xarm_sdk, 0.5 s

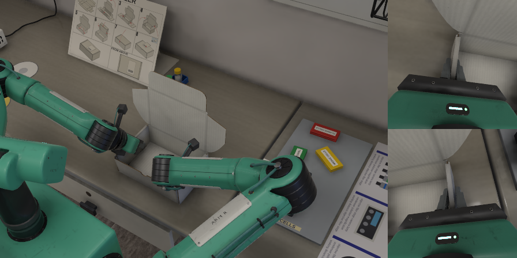R 545 -44 38, 65 4 -76, 5 -100 0, 18. L 542 185 35, 64 2 -77, 4 -100 0, 10. Base. Camera -154 -633 1177, 53 45 -72, 60 -80 -5
right.set_servo_cartesian([545.2, -44.3, 37.9, -179.6, -40.3, 2.9])
right.set_gripper_position(139)
left.set_servo_cartesian([542.1, 184.6, 34.5, 179.7, -39.7, 2.6])
left.set_gripper_position(77)
base.move(0.0, 0.0, 0.0)

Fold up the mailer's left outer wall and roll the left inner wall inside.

right.set_servo_cartesian([546.6, -44.6, 36.5, -179.7, -40.3, 2.9])
left.set_servo_cartesian([548.4, 185.2, 13.5, 179.5, -40.2, 2.6])
left.set_gripper_position(72)
base.move(-0.1, 0.0, 0.0)
